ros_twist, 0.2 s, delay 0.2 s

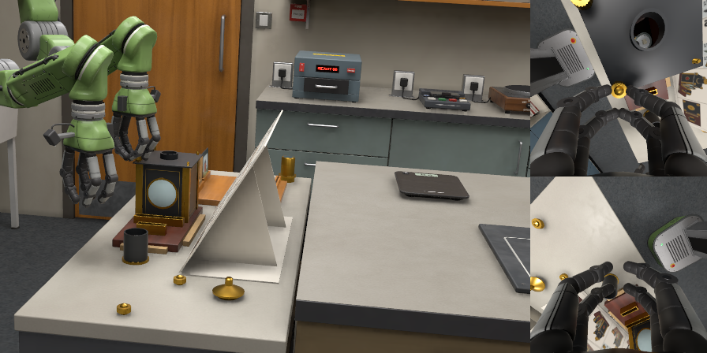R 429 -412 144, 0 0 -100, -83 55 0, 14, tips 18 -15 147, 18 15 147, -18 14 146, -18 -15 147. L 446 -159 170, 0 0 -100, 93 -38 0, 18, tips 18 17 146, 18 -17 146, -18 -5 142, -18 6 143. Base. Camera 864 -1706 543, -8 97 -25, 99 9 6

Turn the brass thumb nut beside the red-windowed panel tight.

right_twist: {linear: {x: 0.000, y: 0.000, z: 0.000}, angular: {x: 0.00, y: 0.00, z: 0.00}}
right_gripper: {position: 0.014}
right_thumb: {thumb_x: 0.000, thumb_y: 0.000, thumb_z: 0.000}
right_index: {index_x: 0.000, index_y: 0.000, index_z: 0.000}
right_middle: {middle_x: 0.000, middle_y: 0.000, middle_z: 0.000}
right_ring: {ring_x: 0.000, ring_y: 0.000, ring_z: 0.000}
left_twist: {linear: {x: -0.014, y: 0.020, z: 0.001}, angular: {x: -0.01, y: 0.00, z: -1.42}}
left_gripper: {position: 0.003}
left_thumb: {thumb_x: 0.000, thumb_y: 0.000, thumb_z: 0.000}
left_index: {index_x: 0.000, index_y: 0.000, index_z: 0.000}
left_middle: {middle_x: 0.000, middle_y: 0.000, middle_z: 0.000}
left_ring: {ring_x: 0.000, ring_y: 0.000, ring_z: 0.000}
cmd_vel: {linear: {x: 0.000, y: 0.000}, angular: {z: 0.00}}
